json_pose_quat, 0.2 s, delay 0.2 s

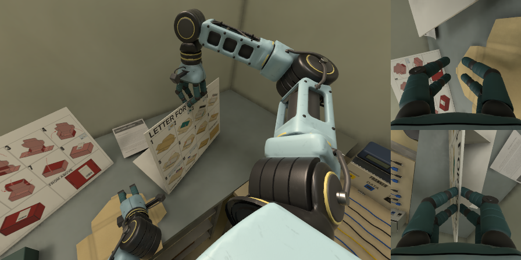R 422 -410 1118, 0 0 -100, 99 16 0, 0, tips 19 -2 130, 19 11 130, -19 10 130, -19 -3 129. L 435 -103 869, 79 -21 -58, -56 15 -82, 20, tips 19 18 131, 19 -18 131, -19 -18 131, -19 18 131. Base. Head -49 42. Camera 108 -66 1411, 48 -56 -68, -76 -66 0
{"right": {"position": [0.422, -0.410, 1.118], "rotation": [0.000, 0.650, 0.760, -0.001], "gripper": 0.000, "thumb": [0.019, -0.002, 0.130], "index": [0.019, 0.011, 0.130], "middle": [-0.019, 0.010, 0.130], "ring": [-0.019, -0.003, 0.129]}, "left": {"position": [0.435, -0.103, 0.869], "rotation": [0.281, -0.542, 0.703, -0.365], "gripper": 0.020, "thumb": [0.019, 0.018, 0.131], "index": [0.019, -0.018, 0.131], "middle": [-0.019, -0.018, 0.131], "ring": [-0.019, 0.018, 0.131]}, "base": [0.000, 0.000, 0.000], "head": [-0.856, 0.740]}

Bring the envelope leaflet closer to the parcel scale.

{"right": {"position": [0.422, -0.410, 1.119], "thumb": [0.019, 0.010, 0.123], "index": [0.019, -0.010, 0.119], "middle": [-0.019, -0.009, 0.120], "ring": [-0.019, 0.013, 0.119]}, "left": {"position": [0.435, -0.103, 0.870], "index": [0.019, -0.019, 0.130]}, "base": [0.017, 0.011, -0.120]}
